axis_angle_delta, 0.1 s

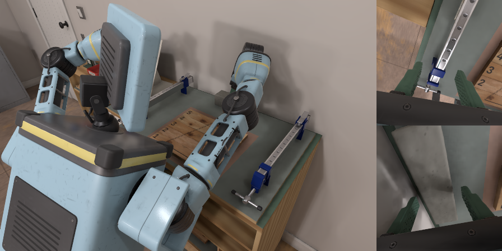R 712 -181 90, 5 25 -97, -98 21 1, 73. L 508 174 160, 0 0 -100, -4 -100 0, 57. Base. Camera -133 -464 612, 66 43 -61, 50 -86 -6

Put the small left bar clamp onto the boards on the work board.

right position: 0.1 0.0 -2.9; rotation: -0.12 -0.99 -0.06 0.1
left position: 0.0 0.0 0.0
base: 0.0 0.0 0.0
